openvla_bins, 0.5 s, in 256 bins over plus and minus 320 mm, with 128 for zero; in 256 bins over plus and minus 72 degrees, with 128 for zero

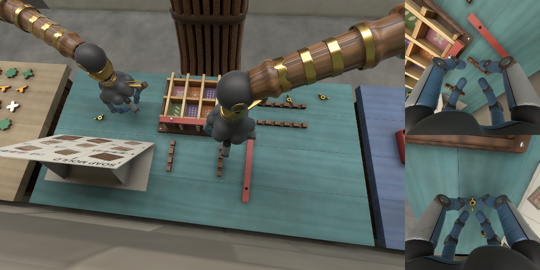R -300 -126 846, 7 33 94, -73 66 -18, 31, tips 0 -25 179, 25 -1 178, 0 26 179, -25 0 179. L 85 6 677, 6 33 94, 98 16 -12, 49, tips 0 34 179, 34 0 179, 1 -34 179, -35 1 179. Base. Camera 1604, -6 -33 -94

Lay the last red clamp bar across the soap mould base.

128 128 128 128 128 128 41 128 128 128 128 128 128 128 128 128 128 128 128 156 151 135 125 109 72 64 128 128 128 128 128 128 128 128 128 128 128 128 128 128 128
